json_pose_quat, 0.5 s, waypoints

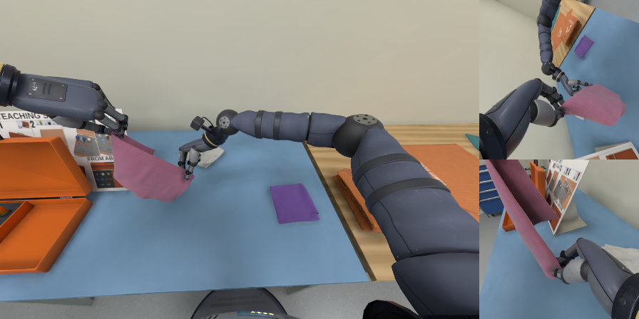R 465 156 126, -57 29 -77, 57 81 -12, 0, tips 15 38 125, 24 51 126, 6 51 127, -10 43 56, -22 42 51. L 436 261 321, 47 1 -88, -10 99 -4, 0, tips 15 -43 122, 23 -58 125, 6 -56 124, -10 -43 56, -22 -42 51. Base. Head -3 46. Camera 131 -4 532, 70 -4 -72, -5 -100 0
{"right": {"position": [0.465, 0.156, 0.126], "rotation": [0.338, -0.303, -0.889, -0.050], "gripper": 0.000, "thumb": [0.015, 0.038, 0.125], "index": [0.024, 0.051, 0.126], "middle": [0.006, 0.051, 0.127], "ring": [-0.010, 0.043, 0.056], "little": [-0.022, 0.042, 0.051]}, "left": {"position": [0.436, 0.261, 0.321], "rotation": [0.241, -0.056, 0.969, -0.006], "gripper": 0.000, "thumb": [0.015, -0.043, 0.122], "index": [0.023, -0.058, 0.125], "middle": [0.006, -0.056, 0.124], "ring": [-0.010, -0.043, 0.056], "little": [-0.022, -0.042, 0.051]}, "base": [0.000, 0.000, 0.000], "head": [-0.051, 0.800]}

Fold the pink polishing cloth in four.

{"right": {"position": [0.456, 0.106, 0.135], "rotation": [0.298, -0.379, -0.876, -0.014], "thumb": [0.016, 0.058, 0.118], "index": [0.021, 0.041, 0.122], "middle": [0.005, 0.040, 0.121], "ring": [-0.011, 0.043, 0.055], "little": [-0.021, 0.041, 0.051]}, "left": {"position": [0.430, 0.252, 0.302], "rotation": [0.166, -0.192, 0.967, 0.023], "thumb": [0.017, -0.049, 0.120], "index": [0.022, -0.053, 0.123], "middle": [0.006, -0.052, 0.123]}, "head": [-0.043, 0.801]}
